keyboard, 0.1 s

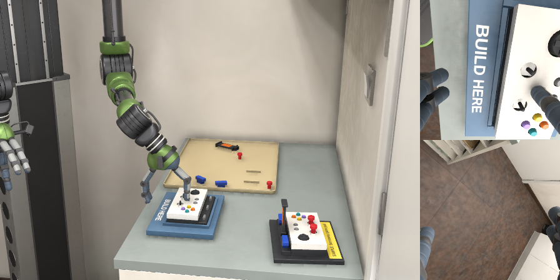R -496 530 1270, 37 81 -45, 52 -58 -63, 126, tips 0 -75 146, 12 74 147, -12 74 147. L -120 643 1399, 7 100 -1, 99 -7 -13, 94, tips 0 56 144, 12 -55 147, -12 -55 147. Base. Camera 1534, 0 32 95, 100 0 0

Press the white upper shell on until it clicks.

R> d1 L> d3 r14 w1 q1 x23 thumb 0 -3 -1 index 0 4 0 middle 0 4 0
